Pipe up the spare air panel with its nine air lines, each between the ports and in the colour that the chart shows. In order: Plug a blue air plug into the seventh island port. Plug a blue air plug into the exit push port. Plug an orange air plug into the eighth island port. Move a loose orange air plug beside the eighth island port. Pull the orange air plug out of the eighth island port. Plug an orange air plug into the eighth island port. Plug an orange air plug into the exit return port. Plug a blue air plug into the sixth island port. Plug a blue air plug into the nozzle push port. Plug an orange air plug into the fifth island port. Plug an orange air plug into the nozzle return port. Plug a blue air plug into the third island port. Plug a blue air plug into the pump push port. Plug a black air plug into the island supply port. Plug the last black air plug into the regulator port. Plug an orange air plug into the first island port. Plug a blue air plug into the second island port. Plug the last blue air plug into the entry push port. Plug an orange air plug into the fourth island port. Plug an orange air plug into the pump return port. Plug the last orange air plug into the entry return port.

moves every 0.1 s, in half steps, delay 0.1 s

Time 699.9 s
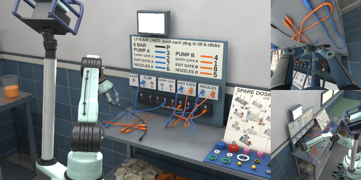C519 R465671708550587499493505600005t500478645i504501648m495500648e445595626

R517504530488418485500
R523506532490418481500
R530508535490420479500
R540510538490424477500
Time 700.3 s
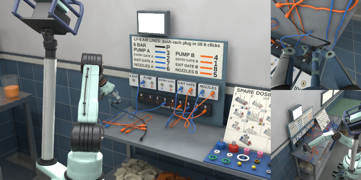C519 R470672716554581524439518577005t500478645i504501648m495500648e447590622

R558512538488440481500
R578512538484456484500
R588512533487474487500
R587512527493486493500
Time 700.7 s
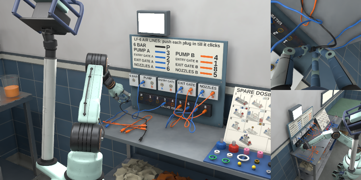C519 R485675724553577535419534549005t500478645i504501648m495500648e454592624

R564510520498494496500
R535504512
R513502507
hold
